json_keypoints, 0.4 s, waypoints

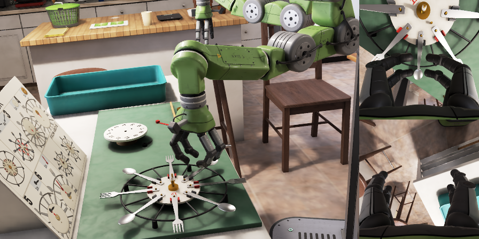R 516 -465 985, 0 0 -100, 0 100 0, 126, tips 18 -74 147, 18 74 147, -18 74 147, -18 -74 147. L 375 486 879, 0 0 -100, 90 -43 0, 23, tips 18 20 131, 18 -19 131, -18 -19 131, -18 19 131. Base. Camera 171 1389 1362, 24 -90 -37, -97 -23 -8
{"right": {"points": [516.3, -465.0, 1105.1, 516.3, -538.0, 985.0, 516.4, -391.9, 985.1], "thumb": [18.4, -73.9, 146.7], "index": [18.4, 73.7, 146.7], "middle": [-18.4, 73.7, 146.7], "ring": [-18.4, -73.7, 146.7]}, "left": {"points": [375.6, 485.4, 998.7, 394.6, 476.6, 878.7, 356.1, 494.7, 878.8], "thumb": [18.4, 19.6, 131.5], "index": [18.4, -18.9, 131.3], "middle": [-18.4, -18.9, 131.3], "ring": [-18.4, 19.0, 131.0]}, "base": [0.0, 0.0, 0.000]}

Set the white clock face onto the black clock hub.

{"right": {"points": [516.2, -465.1, 1104.9, 516.1, -538.0, 984.8, 516.2, -391.9, 985.0], "index": [18.4, 73.6, 146.7], "middle": [-18.4, 73.6, 146.7], "ring": [-18.4, -73.6, 146.7]}, "left": {"points": [375.6, 485.3, 998.8, 441.5, 454.5, 878.6, 309.3, 516.7, 879.1], "thumb": [18.4, 100.1, 127.8], "index": [18.4, -99.9, 130.8], "middle": [-18.4, -100.3, 130.4], "ring": [-18.4, 99.9, 130.5]}, "base": [-0.1, 0.0, 0.000]}
